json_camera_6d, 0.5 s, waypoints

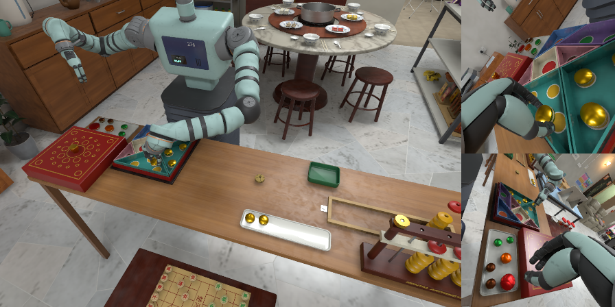R -623 -316 1059, 1 71 70, 54 59 -61, 12, tips 13 27 104, 18 52 105, 3 52 105. L -283 28 931, 1 71 70, 84 38 -40, 16, tips 13 -20 105, 13 -59 105, 6 -37 55. Base. Camera 727, -1 -72 -70
{"right": {"position": [-0.623, -0.316, 1.059], "rotation": [0.844, -0.385, 0.373, 0.536, 0.589, -0.605], "gripper": 0.012, "thumb": [0.013, 0.027, 0.104], "index": [0.018, 0.052, 0.105], "middle": [0.003, 0.052, 0.105]}, "left": {"position": [-0.283, 0.028, 0.931], "rotation": [0.549, -0.588, 0.594, 0.836, 0.379, -0.397], "gripper": 0.016, "thumb": [0.013, -0.020, 0.105], "index": [0.013, -0.059, 0.105], "middle": [0.006, -0.037, 0.055]}, "base": [0.000, 0.000, 0.000]}

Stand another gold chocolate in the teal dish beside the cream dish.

{"right": {"position": [-0.622, -0.316, 1.058], "rotation": [0.844, -0.384, 0.374, 0.536, 0.589, -0.605], "gripper": 0.013, "thumb": [0.013, 0.027, 0.104], "index": [0.018, 0.051, 0.105], "middle": [0.003, 0.051, 0.105]}, "left": {"position": [-0.282, 0.035, 0.937], "rotation": [0.549, -0.589, 0.594, 0.836, 0.379, -0.397], "gripper": 0.001, "thumb": [0.013, -0.026, 0.104], "index": [0.014, -0.052, 0.104], "middle": [0.006, -0.037, 0.055]}, "base": [0.000, 0.001, 0.000]}
